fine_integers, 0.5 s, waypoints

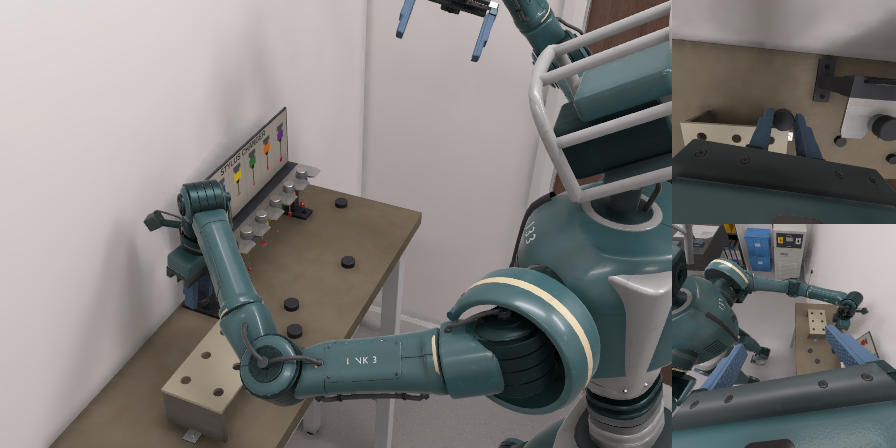R 377 -80 532, -21 77 -61, 89 41 21, 110. L 602 263 125, 17 2 -99, 12 -99 0, 28. Base. Camera -194 880 982, 51 -63 -59, -78 -63 1
37742,-8016,53151,-11696,-20530,-8284,11000,60194,26315,12472,-31164,-1836,-2619,2822,0,0,0

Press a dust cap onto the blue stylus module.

37745,-8031,53152,-11696,-20528,-8289,11000,61183,13771,18262,-31318,396,-2649,0,6,-13,2
